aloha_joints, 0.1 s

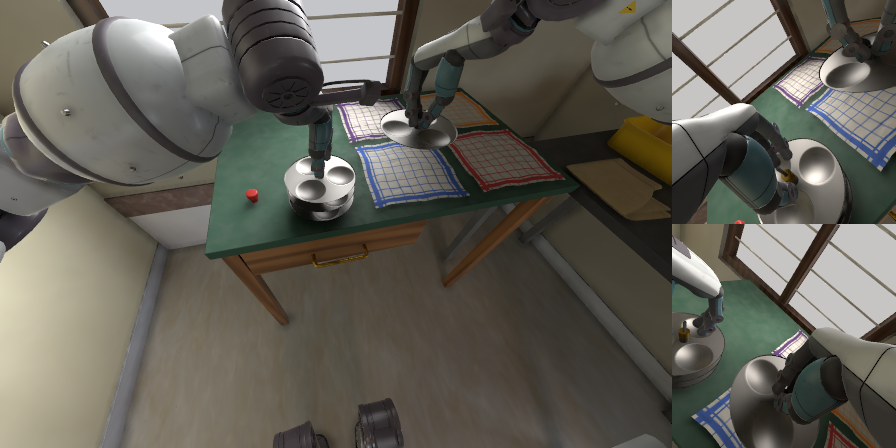R joints 105 73 -49 129 -105 81 -142, 633 -290 987, 0 0 -100, 96 26 0, 1, tips 22 49 153, 33 66 154, 9 75 154. L joints 114 27 -70 125 52 -98 73, 627 -75 926, 0 -1 -100, -97 26 0, 34, tips 21 -31 153, 34 -85 154, 9 -85 155. Torso joints 288. Base. Head -14 54. Camera 247 -17 1228, 57 -14 -81, -24 -97 0
[1.987, 0.475, -1.229, 2.190, 0.914, -1.716, 1.271, 0.28, 0.021, -0.031, 0.153, 0.034, -0.085, 0.154, 0.009, -0.085, 0.155, 1.826, 1.273, -0.862, 2.251, -1.832, 1.406, -2.481, 0.01, 0.022, 0.049, 0.153, 0.033, 0.066, 0.154, 0.009, 0.075, 0.154, 0.288, 0.000, 0.000, 0.000, -0.239, 0.941]

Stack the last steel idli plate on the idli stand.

[2.016, 0.466, -1.194, 2.183, 0.960, -1.745, 1.262, 0.38, 0.021, -0.026, 0.153, 0.034, -0.090, 0.154, 0.009, -0.090, 0.155, 1.826, 1.273, -0.862, 2.251, -1.831, 1.406, -2.480, 0.00, 0.021, 0.066, 0.147, 0.033, 0.064, 0.153, 0.008, 0.059, 0.146, 0.288, 0.000, 0.000, 0.000, -0.239, 0.941]
